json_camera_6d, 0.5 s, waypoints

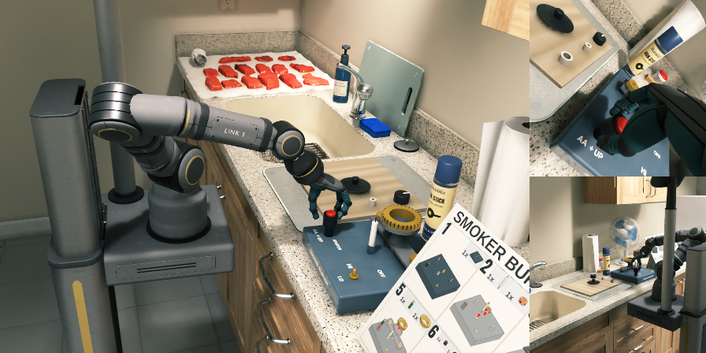R 132 81 1130, -3 88 48, 97 -8 22, 34, tips 14 18 104, 20 62 105, 7 67 106. Base. Camera 1611, 4 -88 -47
{"arm": {"position": [0.132, 0.081, 1.130], "rotation": [-0.232, -0.469, 0.852, 0.972, -0.082, 0.220], "gripper": 0.034, "thumb": [0.014, 0.018, 0.104], "index": [0.020, 0.062, 0.105], "middle": [0.007, 0.067, 0.106]}, "base": [0.000, 0.000, 0.000]}

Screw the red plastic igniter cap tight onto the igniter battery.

{"arm": {"position": [0.143, 0.085, 1.126], "rotation": [-0.547, -0.413, 0.728, 0.837, -0.237, 0.494], "gripper": 0.037, "thumb": [0.013, 0.014, 0.104], "index": [0.020, 0.064, 0.105], "middle": [0.006, 0.064, 0.105]}, "base": [0.000, 0.000, 0.000]}
